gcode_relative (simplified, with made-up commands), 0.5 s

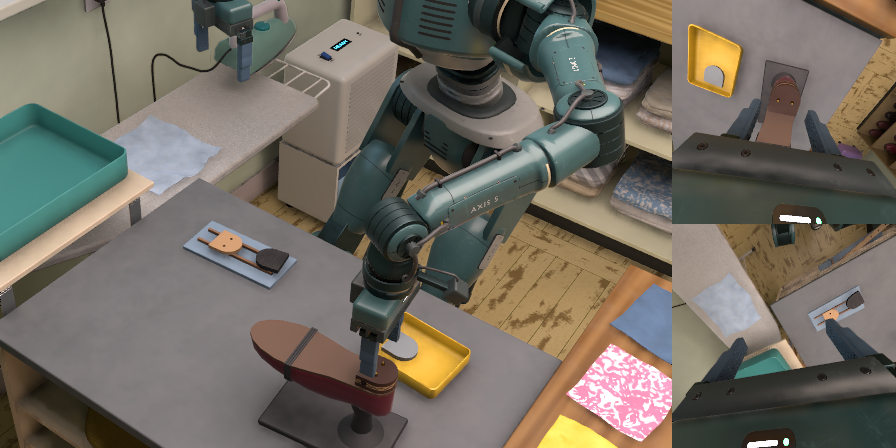R 375 -190 282, 0 0 -100, 0 100 0, 110. L 549 413 192, -1 0 -100, 93 37 -1, 62. Camera 1206 1000 1132, -53 -56 -64, -76 65 6

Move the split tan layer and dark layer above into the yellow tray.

T2 G91 G1 X0.7 Y-0.2 Z-4.7 A-0.2 B0.3 C0.5 S62.3
